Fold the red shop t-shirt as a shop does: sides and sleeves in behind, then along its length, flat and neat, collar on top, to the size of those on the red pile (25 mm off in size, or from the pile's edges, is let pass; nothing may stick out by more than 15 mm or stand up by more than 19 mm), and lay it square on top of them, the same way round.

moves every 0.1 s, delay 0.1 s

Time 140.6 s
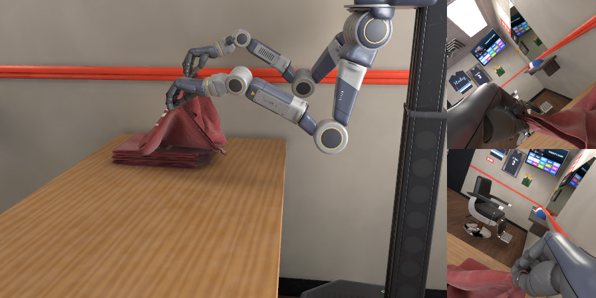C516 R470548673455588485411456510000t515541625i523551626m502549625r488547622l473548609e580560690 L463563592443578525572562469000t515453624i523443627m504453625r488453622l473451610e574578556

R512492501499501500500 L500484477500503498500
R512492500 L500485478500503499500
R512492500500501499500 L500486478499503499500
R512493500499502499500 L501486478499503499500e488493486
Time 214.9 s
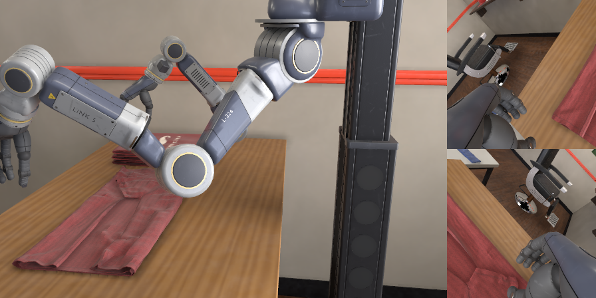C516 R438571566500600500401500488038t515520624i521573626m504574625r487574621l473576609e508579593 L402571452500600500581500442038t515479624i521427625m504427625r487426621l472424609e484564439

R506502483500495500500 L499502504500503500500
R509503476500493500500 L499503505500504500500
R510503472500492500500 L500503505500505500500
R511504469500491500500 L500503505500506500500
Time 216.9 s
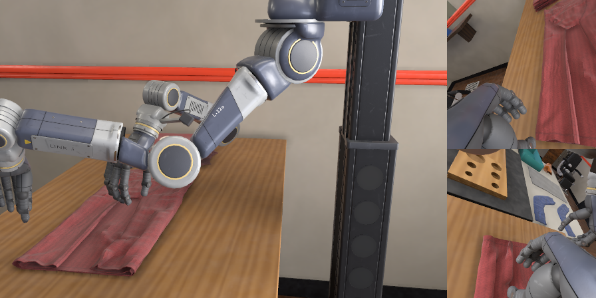C516 R451597480500600501444501417038t515520624i521573626m504574625r487574621l473576609e498574568 L398597466500600500534500406038t515479624i521427625m504427625r487426621l472424609e479561444

R499517469499493500500 L501517506500507500500
R498516472499494501500 L501515505500506500500
R498514475499494501500 L502514504500506501500
R499512479500495500500 L502512504500505501500
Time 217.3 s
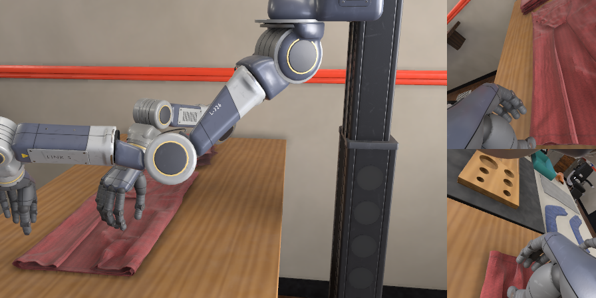C516 R450604468500600500452500412038t515520624i521573626m504574625r487574621l473576609e495570560 L398604468500600500525500403038t515479624i521427625m504427625r487426621l472424609e477561446

R499509484500497500500 L502510504500504500500
R500505491499498501500
L501500501
hold
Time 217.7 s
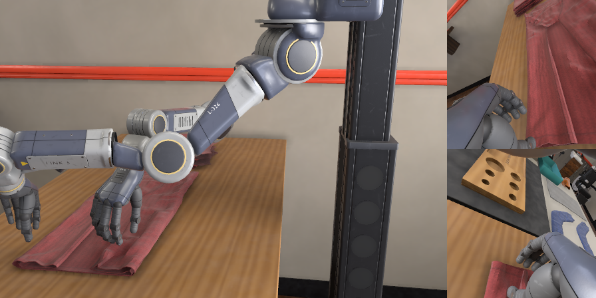C516 R449607464500600500455500411038t515520624i521573626m504574625r487574621l473576609e495568557 L398606468500600500522500403038t515479624i521427625m504427625r487426621l472424609e477560447

L502499501
hold
hold
R500505500500499500500 L501505501500502500500
R500511500500497500500 L501511502500504500500
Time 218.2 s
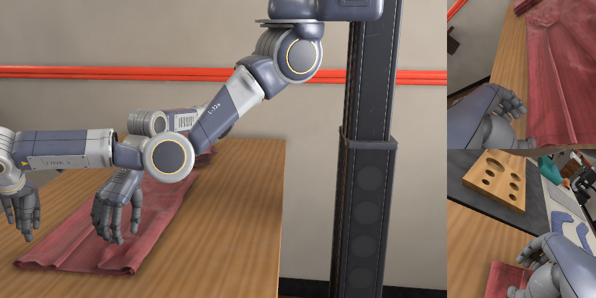C516 R449607464499600500455500411038t515520624i521573626m504574625r487574621l473576609e495568557 L399607468500600500522500402038t515479624i521427625m504427625r487426621l472424609e476560447

R501516500500496499500 L501515502499504500500
R501518499500495499500 L501518502499505500500
R500519499499494500500 L501519502500506500500
R500519499499494501500 L500519503500506501500
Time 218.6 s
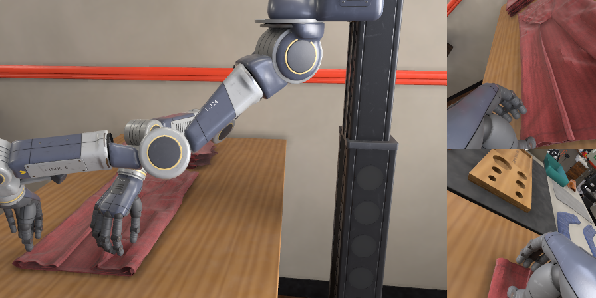C516 R449614464501600500461500408038t515520624i521573626m504574625r487574621l473576609e495569556 L398615468501600500515500401038t515479624i521427625m504427625r487426621l472424609e473557449

R501517499500496500500 L501516503500505501500
R501512500500497500500 L502512502500503500500
R501506500 L502506501500502500500
R501502501
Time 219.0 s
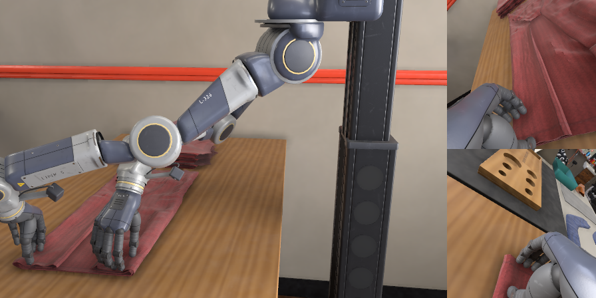C516 R449621463500600500467500406038t515520624i521573626m504574625r487574621l473576609e496569554 L398622469500600500509500400038t515479624i521427625m504427625r487426621l472424609e470553452

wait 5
Rt500499501
hold
hold
hold
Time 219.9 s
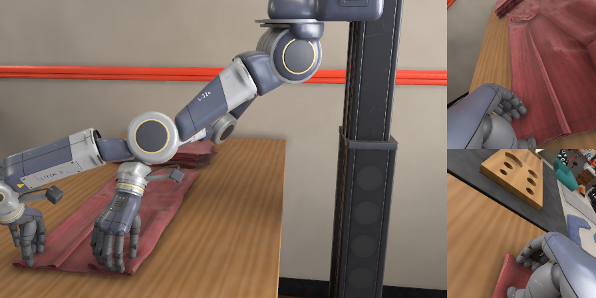C516 R449622463500600500467500406039t515520625i521573626m504574625r487574621l473576609e496569555 L398622469500600500508500400038t515479624i521427625m504427625r487426621l472424609e470553452

hold
R501500501 L502499502
R501501501 L502501502
R501502501t500500499 L502502501
R501503501 L503503501
R501503501 L503503501
